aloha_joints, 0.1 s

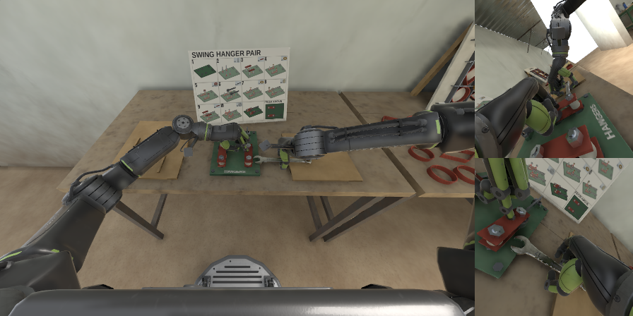R joints 109 43 -125 122 48 -62 96, 472 -161 3, 2 -1 -100, 100 -2 2, 16, tips 17 25 107, 17 69 108, 6 44 74, -10 41 66, -22 39 59. L joints 54 29 -56 83 120 -53 -66, 491 -28 43, 0 -62 -79, 0 79 -62, 0, tips 21 -44 80, 17 -51 125, 6 -44 74, -10 -40 66, -23 -39 60. Torso joints 328. Base. Head 0 50. Camera 97 1 463, 64 0 -77, 0 -100 0
[0.943, 0.500, -0.975, 1.451, 2.103, -0.925, -1.160, 0.00, 0.021, -0.044, 0.080, 0.017, -0.051, 0.125, 0.006, -0.044, 0.074, -0.010, -0.040, 0.066, -0.023, -0.039, 0.060, 1.896, 0.746, -2.178, 2.128, 0.833, -1.083, 1.675, 0.17, 0.017, 0.025, 0.107, 0.017, 0.069, 0.108, 0.006, 0.044, 0.074, -0.010, 0.041, 0.066, -0.022, 0.039, 0.059, 0.328, 0.000, 0.000, 0.000, -0.001, 0.871]

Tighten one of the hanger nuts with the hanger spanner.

[0.934, 0.492, -0.984, 1.437, 2.093, -0.925, -1.171, 0.00, 0.021, -0.044, 0.080, 0.016, -0.051, 0.125, 0.006, -0.043, 0.074, -0.010, -0.040, 0.066, -0.023, -0.039, 0.060, 1.873, 0.738, -2.191, 2.117, 0.800, -1.070, 1.692, 0.17, 0.017, 0.025, 0.106, 0.017, 0.069, 0.108, 0.006, 0.044, 0.074, -0.010, 0.041, 0.066, -0.022, 0.039, 0.059, 0.329, 0.000, 0.000, 0.000, -0.001, 0.871]
